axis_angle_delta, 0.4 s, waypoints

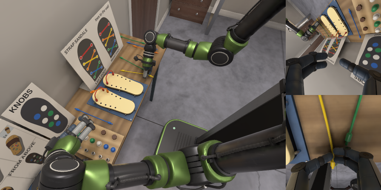R 468 -186 828, -5 3 -100, 5 -100 -3, 0, tips 0 -9 131, 12 8 132, -12 7 132. L 542 284 1110, 30 -80 -52, 66 56 -50, 26, tips 0 22 130, 12 -21 131, -12 -21 131. Base. Camera 303 363 1586, 16 -46 -87, -93 -37 3

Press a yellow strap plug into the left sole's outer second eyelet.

right position: -0.1 0.0 3.3; gripper: 0.1; thumb: 0.0 0.4 -0.3; index: 0.0 -0.4 -0.3; middle: 0.0 -0.3 -0.3
left position: 0.0 0.0 0.0; gripper: 2.7; thumb: 0.0 0.0 0.0; index: 0.0 0.0 0.0; middle: 0.0 0.0 0.0
